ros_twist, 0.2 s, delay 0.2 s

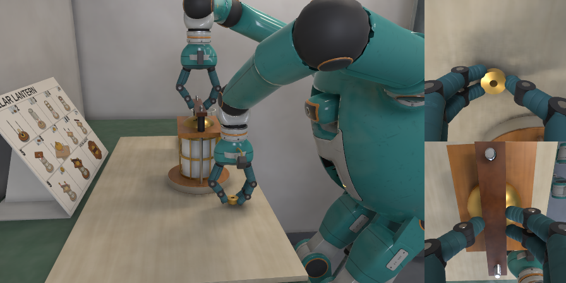R 485 -3 232, 0 -1 -100, -100 -1 0, 22, tips 0 -20 145, 12 19 146, -12 19 146. L 418 146 36, 0 0 -100, 100 1 0, 19, tips 0 18 145, 12 -17 146, -12 -18 146. Base. Camera 549 830 403, -11 -94 -31, -99 11 1

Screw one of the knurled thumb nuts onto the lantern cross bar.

right_twist: {linear: {x: 0.001, y: -0.003, z: 0.081}, angular: {x: 0.00, y: 0.00, z: 0.00}}
right_gripper: {position: 0.033}
right_thumb: {thumb_x: 0.000, thumb_y: -0.020, thumb_z: 0.000}
right_index: {index_x: 0.000, index_y: 0.020, index_z: 0.000}
right_middle: {middle_x: 0.000, middle_y: 0.020, middle_z: 0.001}
left_twist: {linear: {x: 0.005, y: 0.034, z: 0.227}, angular: {x: 0.00, y: -0.01, z: 0.30}}
left_gripper: {position: 0.004}
left_thumb: {thumb_x: 0.000, thumb_y: -0.008, thumb_z: -0.005}
left_index: {index_x: 0.000, index_y: 0.006, index_z: -0.003}
left_middle: {middle_x: 0.000, middle_y: 0.006, middle_z: -0.003}
cmd_vel: {linear: {x: 0.000, y: 0.000}, angular: {z: 0.00}}
